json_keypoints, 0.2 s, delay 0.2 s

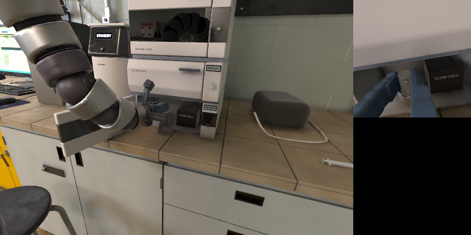R 566 -455 102, 68 -71 -17, -72 -69 1, 24. Camera -49 -191 312, 83 -43 -36, -45 -89 4
{"arm": {"points": [483.8, -369.6, 122.5, 581.7, -439.6, 101.8, 549.6, -470.4, 102.1]}}

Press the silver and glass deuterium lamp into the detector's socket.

{"arm": {"points": [515.9, -386.6, 119.3, 606.3, -463.4, 98.6, 592.1, -477.5, 98.7]}}
